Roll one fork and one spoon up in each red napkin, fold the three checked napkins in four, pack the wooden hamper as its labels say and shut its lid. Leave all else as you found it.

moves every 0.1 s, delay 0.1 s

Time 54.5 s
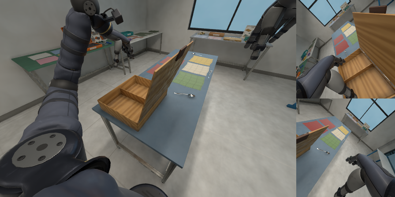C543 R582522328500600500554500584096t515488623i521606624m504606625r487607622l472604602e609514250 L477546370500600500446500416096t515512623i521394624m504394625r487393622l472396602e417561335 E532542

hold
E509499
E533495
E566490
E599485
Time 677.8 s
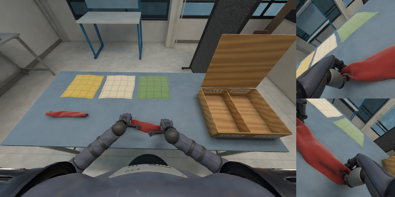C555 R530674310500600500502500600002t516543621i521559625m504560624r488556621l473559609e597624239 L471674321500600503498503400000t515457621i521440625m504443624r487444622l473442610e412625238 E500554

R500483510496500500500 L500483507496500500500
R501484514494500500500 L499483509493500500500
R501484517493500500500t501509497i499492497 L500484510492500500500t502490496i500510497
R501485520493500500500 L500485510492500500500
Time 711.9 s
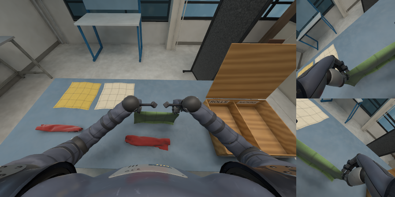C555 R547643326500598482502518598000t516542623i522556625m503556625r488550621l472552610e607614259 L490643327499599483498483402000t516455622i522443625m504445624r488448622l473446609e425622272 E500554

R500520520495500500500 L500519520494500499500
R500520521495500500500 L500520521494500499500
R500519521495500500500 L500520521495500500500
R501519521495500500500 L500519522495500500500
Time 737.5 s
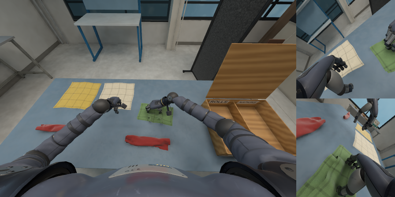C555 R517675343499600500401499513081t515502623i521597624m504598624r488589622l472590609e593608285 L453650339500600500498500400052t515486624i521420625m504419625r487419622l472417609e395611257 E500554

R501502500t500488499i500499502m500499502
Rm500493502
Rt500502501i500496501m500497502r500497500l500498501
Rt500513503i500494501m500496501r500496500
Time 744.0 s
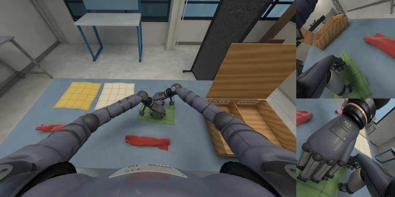C555 R524669357500600500402500520055t515512624i521582625m504582625r488582622l473584609e591604291 L520669332500600500402500521054t515488624i521419625m504418625r487418622l472416609e435609294 E500554

R500510499 L499510500
R500511500 L499512500
R500511500 L500511500
R499508500 L500509500
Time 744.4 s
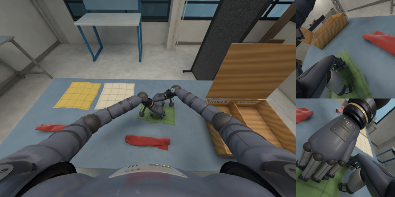C555 R524673357500600500402500520055t515512624i521582625m504582625r488582622l473584609e589605291 L520673332500600500402500521054t515488624i521419625m504418625r487418622l472416609e436610293 E500554

R500505500
Li500499500
Ri499500500
Rt500501500 L500502500m501499500
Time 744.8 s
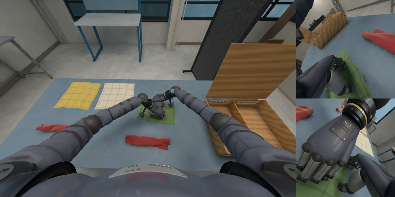C555 R524675357500600500402500520056t515511624i521582625m504581625r488582622l473584609e588606291 L521674332500600500402500521054t515488624i521419625m504419625r487418622l472416609e437611293 E500554

Rt500504500i500497500m500498500r500498500l500498500 Lt500499500i499500500m501500500r500503500l501503500
Rt500507500r500494500l500494500 Lt501493500i500504500m500502500r500506500l501506500
Rt501514499i500493500m500497500 Lt501486499i500507500m500503500
Rt501519497i500491499m500495499r500495500l500496500 Lt501482497i500510499m500505499r500504500l500504500
Rt501517497i500491499m500494499r500496500l500496500 Lt501485497i500510499m500506499r500504500l500504500
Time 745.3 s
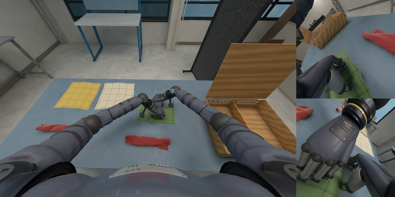C555 R524674357500600500402500520043t516520624i521577625m504579625r488577622l473578609e588606291 L521674332500600500402500521042t515479624i521423625m504421625r487423622l473421609e437611293 E500554

Ri500492499m500493499r500494500l500494500 Lm500506500r500506500l500506500
Rt500502500i500495500m500495500r500494500l500494500 Lt500499501r500506500l500506500
Rt499497501i500498500r500494500l500495500 Lt499503502m500503501r500505500l500505500
Rt499496501r500497500 Lt499504501i500500501l500502500
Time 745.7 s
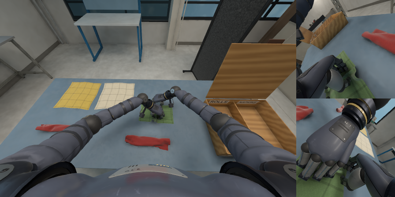C555 R524675357500600500402500520024t516532622i521569624m504571624r488570622l472572609e588606291 L521675332500600500402500521024t516469622i521431624m504428624r487430622l473428609e437611293 E500554

Rt499494502i500502501m500501501r500502500l500501500 Lt500506501i500498501m500500501r500499500l500498500
Rt499492502i500504501m500503501r500506500l500505500 Lt500508501i500496500m500498500r500495500l500495500
Rt499491502i500504501l500506500 Lt500508501i500495500r500494500l500495500
Rt500492501i500504500 Li500495501m500497501
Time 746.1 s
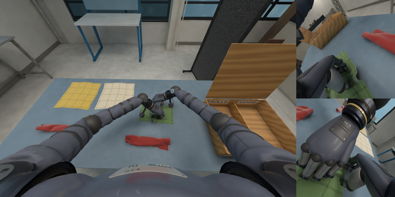C555 R524674357500600500402500520031t515526624i521571625m504572625r488572622l472574609e588606291 L521675332500600500402500521033t515476624i521429625m504428625r487428622l473426609e437611293 E500554

Rt500492500i500503500 Lm500498501
Rt500493500 Lt500503501i500497501
Lt500501500
Rt500502500i500500501r500495500l500495500 Lt500496500i500502500m500501500r500507500l500506500
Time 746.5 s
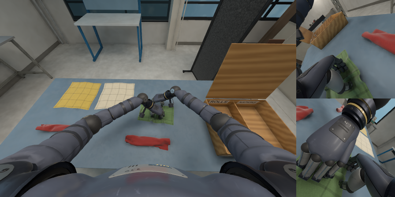C555 R524674357500600500402500520040t515519624i521574625m504573625r488574622l472576609e588606291 L521674332500600500402500521039t515481624i521427626m504427625r487425622l473424609e437611293 E500554

Rt501510499i500496500m500498500 Lt501489498i500506499m500503499
Rt501517497i500493499m500496499 Lt501483497i500509498m500504499
Rt501517497i500491498m500495499r500498500l500498500 Lt501484496i500509498m500505499r500503499l500503500
Rt501512497i500492498m500495499r500497500l500497500 Lt500492498r500503500l500503500
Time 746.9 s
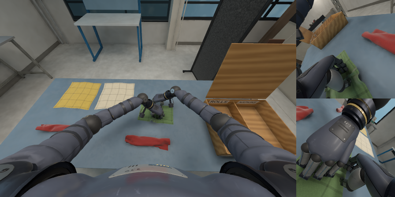C555 R524675357500600500402500520028t516528623i521571625m504571625r488569622l472572609e588606291 L521675332500600500402500521025t516470623i521432625m504429624r487432622l472430609e437611293 E500554

Rm500496499r500496500l500496500 Lt500496499i500504500m500503500r500503500l500504500
Rt500504499i500496500m500496500r500496500l500496500 Lt500499500m500502500r500503500
Rt500503500i500497500l500497500 Lt500497500i500503500m500503500r500503500l500503500
Rt500503500i500497500m500497500r500498500l500497500 Lt500495499i500505499m500503500r500503500l500503500
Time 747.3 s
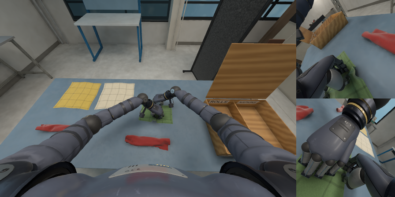C555 R524675357500600500402500520009t516540620i521563624m504565624r488564622l472567609e588606291 L521675332500600500402500521011t516462621i521438624m504434624r487436622l472434609e437611293 E500554

Rt500504500i500496500m500497500r500497500l500497500 Lt500494499i500505499m500503500
Rt500504499i500496500m500497500r500497500l500497500 Lt501494499i500505499m500503500r500503500l500503500
Rt500504499i500496499m500497500r500497500l501497500 Lm500503500
Rt500505499i500496499m500497500r500497500l501497500 Lt501495499i500504499m500503500r500503500l500503500
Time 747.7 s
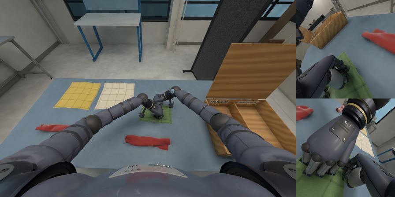C555 R524675357500600500402500520003t516542620i521559624m504561624r488561622l472563609e588606291 L520675332500600500402500521003t516458621i521442624m504438624r487439622l472438609e437611293 E500554

Ri500496499l500497500 Li500505499m500503500r500503500
Ri500495499r500498500 Lt501495498l500502500
Rt500506498m500497499r500498500l500498500 Lt501494498i499506499m500503500r500503500l500502500
Ri499494499r500498500l500498500 Lm500503499
Lt501493497i500506498m500503499l500502500
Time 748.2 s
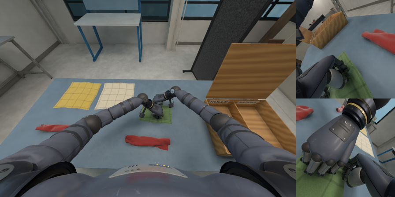C555 R524675357500600500402500520001t516543621i521559624m504559624r488558622l472559609e588606291 L521675332500600500402500521002t516458621i521442624m504440624r487443622l472441609e437611293 E500554

Rm500497499r500499500 Lt501492497i500507498m500503499r500502499
Rt501507497i500494498r499499500l500499500
Rm500496499
Lm500503499
Lt501491497l501501500
Rr500499500
Rt500508497 Lr500502500
R501501500 Li500508498
R501500500 L500500500
hold
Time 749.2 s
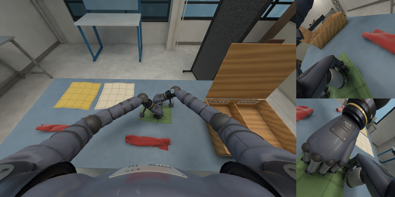C555 R524675357500600500402500520001t516542621i521558624m504558624r487555622l472557609e588606291 L521674332500600500402500521001t516458622i521442625m504442624r487445622l473444609e437611293 E500554

R500500500i500494498 L500500500t501490496i499508497m500503499l500501500
R500499500
hold
Lm501503499
Rl500499500 L500500500
L500499500r501501500
R500495500 L500495500
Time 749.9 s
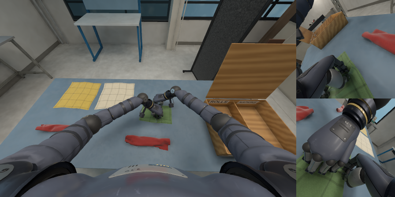C555 R524674357500600500402500520001t516542621i521558624m504558624r487555622l472557609e588606291 L520674332500600500402500521001t516458622i521443625m504442624r487445622l473445609e437610293 E500554

R500489500 L500489500m500503499
R500484501 L500484500
R499482500e509492503 L500482500
R500481500 L499481500r500501500e492493505
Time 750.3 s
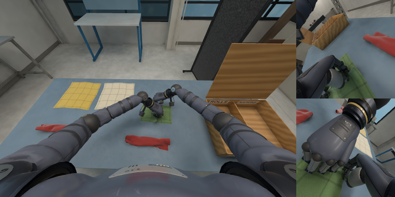C555 R524669357500600500402500520001t516542621i521558624m504558624r487555622l472556609e590604291 L521669332500600500402500521000t516458622i521443625m504443624r488446622l473445609e435610294 E500554

R500482500 L499482500e493493505
R500483500 L500484500e495494504
R500487499 L500487500
R500492499 L500492500t501489496
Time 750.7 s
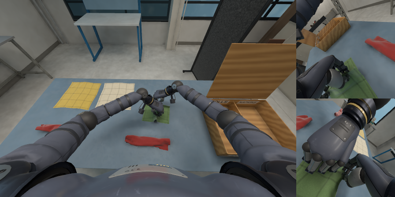C555 R524662357500600500402500520001t516542621i521558624m504558624r487555622l472556609e593601292 L520662332500600500402500521000t516458622i521443625m504443624r488447622l473445609e433607296 E500554

L500497500
hold
Lm500503499
hold
R500498500 L500498499
R500493501 L500493499l500501500
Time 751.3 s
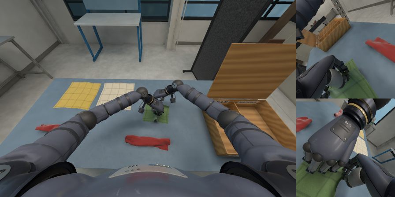C555 R524661357500600500402500520001t516542621i521558624m504558624r487555622l472556609e594601292 L520660332500600500402500521000t516458622i521443625m504443624r488447622l473445609e432606296 E500554

R500487501 L500487499
R499483500 L499483499500499499500
R498481499 L498481499
R497480499 L498480498500499500500
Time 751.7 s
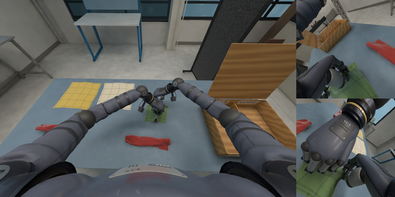C555 R524657357500600500402500520001t516542621i521558624m504558624r487555622l472556609e595599293 L520657331500600500402500521000t516458622i521443625m504443624r488447622l473445609e431605297 E500554

R496479499500499500500 L497479498
R495478498 L496479498500499500500
R494479498500498500500 L495478498
R493480498500498500500 L494479498500498500500
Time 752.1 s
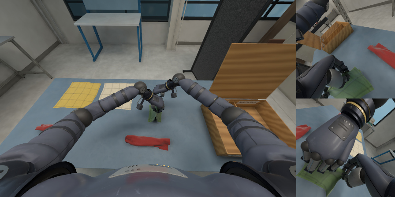C555 R522647357500600500402500519001t516542621i521558624m504558624r487555622l472556609e596596294 L519647331500600500402500519000t516458622i521443625m504443624r488447622l473446609e428603298 E500554

R490479498500498500500 L492480498
R485479497500497500500 L489480497499497500500
R481480497500496500500 L485480497499496500500
R478484497500495500500 L482484497500495500500
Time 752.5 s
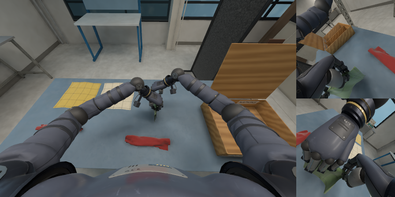C555 R518638356500600500401500516001t516542621i521558624m504558624r487555622l472556609e595594297 L515638330500600500401500516000t516458622i521443625m504443624r488447622l473446609e423600299 E500554

R477489497500495500500 L481489496500495501500
R478494497500496500500 L482494496500496500500
R479498497499496500500 L483498497500496500500
R480500497500496500500 L484500497499496500500
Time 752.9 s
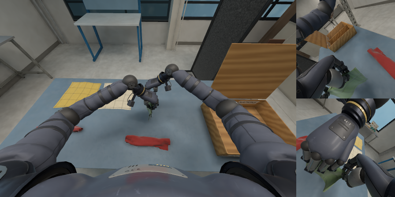C555 R509633355500600500400500509001t516542621i521558624m504558624r487555622l472556609e589592301 L508633328500600500400500509000t516458622i521443625m504443624r488447622l473446609e416599296 E500554

R481499498500496500500 L485500498499496500500
R483499498500497500500 L486500498500497500500
R486500498500497500500 L489500498500498500500
R493501498 L494500499
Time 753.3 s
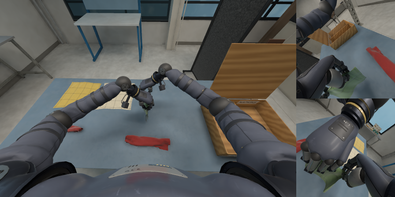C555 R500633354500600500400500504001t516542621i521558624m504558624r487555622l472556609e583592304 L501633327500600500400500503000t516458622i521443625m504443624r488447622l473446609e410599293 E500554

R498500499
hold
hold
hold
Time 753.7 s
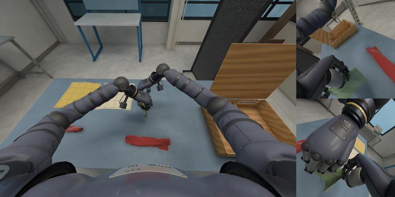C555 R498633353500600500400500502000t516542621i521558624m504558624r487555622l472556609e581592304 L500633327500600500400500502000t516458622i521443625m504443624r488447622l473446609e408598292 E500554

hold
hold
hold
hold
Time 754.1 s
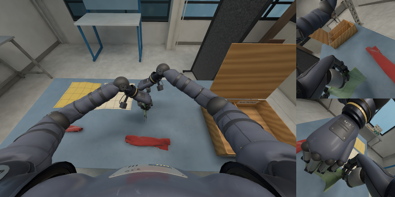C555 R499633353500600500400500502000t516543621i521558624m504558624r487555622l472556609e581592304 L500633327500600499400500503000t516458622i521443625m504443624r488447622l473446609e408598292 E500554

hold
hold
hold
hold
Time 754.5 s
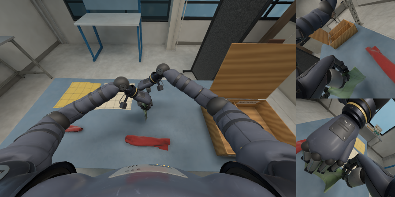C555 R499633353500600500400500502000t516543621i521558624m504558624r487555622l472556609e581592304 L500633327500600499400500503000t516458622i521443625m504443624r488447622l473446609e408598292 E500554

hold
hold
hold
hold
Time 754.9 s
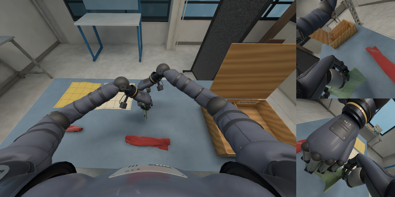C555 R499633353500600500400500502000t516543621i521558624m504558624r487555622l472556609e581592304 L500633327500600499400500503000t516458622i521443625m504443624r488447622l473446609e408598292 E500554

R503505500500500502500 L503505500501499501500
R507510500500500503500 L506510500501499503500
R510513500500500503500 L510514499500500504500
R512514500500500504500 L512514500500500504500
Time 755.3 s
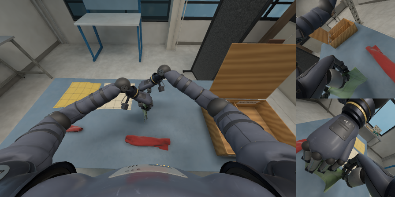C555 R500635353498600500400498502000t516543621i521558624m504558624r487555622l472556609e583594303 L501635327498600500400498502000t516458622i521443625m504443624r488447622l473446609e410599292 E500554

R514517500500500504500 L513516500500500504500
R514517500500500505500e512507490 L515517500500500504500
R516518500500500505500 L516518499500500505500
R518518500500500505500 L517518500500500506500
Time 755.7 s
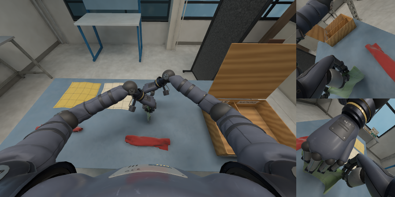C555 R505642353492600500400492502000t516543621i521558624m504558624r487555622l472556609e587597299 L506642327492600500400492502000t516458622i521443625m504443624r488447622l473446609e416601294 E500554

R519519499500500506500 L519519500501500506500
R520519500500501507500 L520519500501500506500
R521520499500500507500 L521519499500500506500
R521520500501500507500 L521519499500500507500
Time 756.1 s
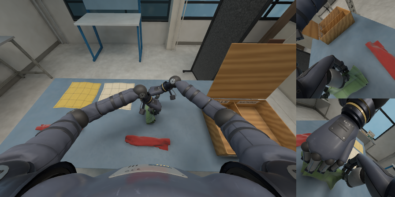C555 R513650353483599500401483502000t516543621i521558624m504558624r487555622l472556609e591601293 L514650327483599500401483502000t516458622i521443625m504443624r488447622l473446609e426603297 E500554

R521520500501500507500 L521520499501500507500
R522520500500500507500 L521520499501500507500
R522519499500500507500 L521519499500500507500
R521518499500500507500 L522518500500500507500
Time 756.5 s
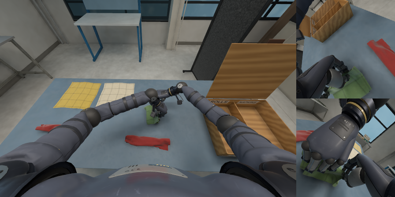C555 R521658353473596501404473502000t516543621i521558624m504558624r487555622l472556609e594606287 L522658327473596500404473502000t516458622i521443625m504443624r488447622l473446609e439604299 E500554

R521517500500500507500 L521517500501500507500
R520516500500500507500 L521515499501500507500e533495503
R520514500500500506500 L520514499500500507500e532490505
R520513499500500506500 L520513500500500506500e533487505
